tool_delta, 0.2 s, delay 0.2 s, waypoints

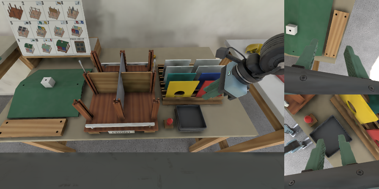R 239 360 254, -32 93 16, 43 0 90, 26. L -410 213 245, -1 100 -1, 2 -1 -100, 50. Base. Head 0 56. Camera 1316, 0 82 57, 100 0 0

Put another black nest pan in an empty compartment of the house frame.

R493452531512501468500 L500500500 B500500500 E498500
